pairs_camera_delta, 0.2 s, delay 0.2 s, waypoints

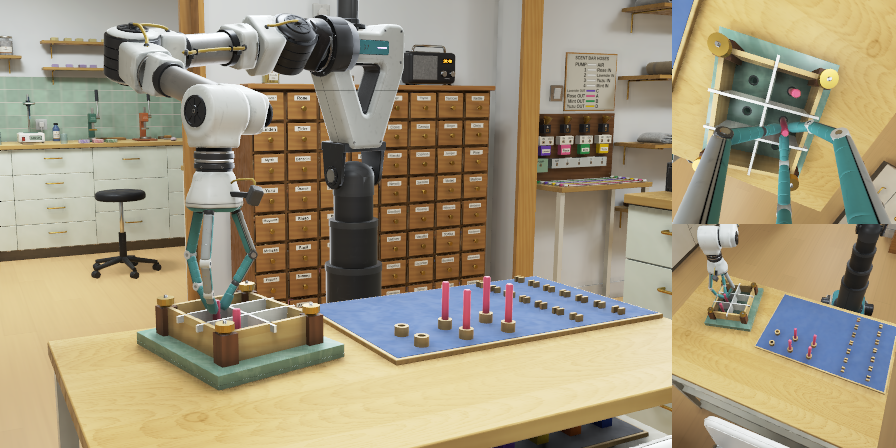R -184 122 1157, -1 99 12, -91 4 -42, 9, tips 0 -11 198, 12 7 200, -8 5 199. Base. Camera 1145, 0 -99 -16

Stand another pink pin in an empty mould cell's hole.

position x=-1 y=-1 z=+0 grip=+3 thumb thumb_x=+0 thumb_y=-1 thumb_z=+0 index index_x=+1 index_y=+1 index_z=-1 middle middle_x=-2 middle_y=+1 middle_z=+0 | base forward=+0 left=+0 turn_left=+0.0
